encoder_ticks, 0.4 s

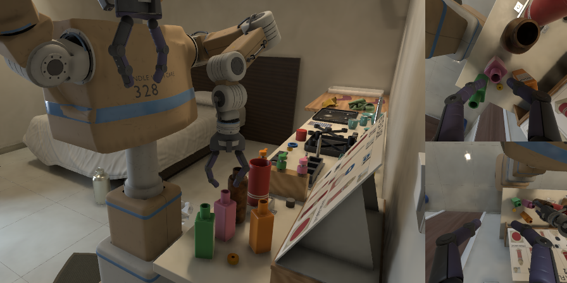R joints 165 31 -116 120 -73 61 85, 254 -231 480, 0 0 -100, 0 100 0, 55, tips 0 -36 146, 0 35 147. L joints 105 -11 -113 98 -62 11 52, 299 13 175, -1 0 -100, 83 56 0, 38, tips 0 28 146, 0 -27 147. Torso joints 590. Base. Camera 625 -621 544, -48 81 -33, 86 51 1
3920,2396,731,3419,1221,2745,3011,55,0,-36,146,0,35,147,3246,1922,761,3158,1338,2178,2644,38,0,28,146,0,-27,147,590,0,0,2048

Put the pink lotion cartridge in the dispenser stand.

3921,2395,731,3419,1221,2745,3011,55,0,-36,147,0,36,146,3241,1922,756,3154,1340,2174,2640,38,0,28,147,0,-27,147,590,0,0,2048
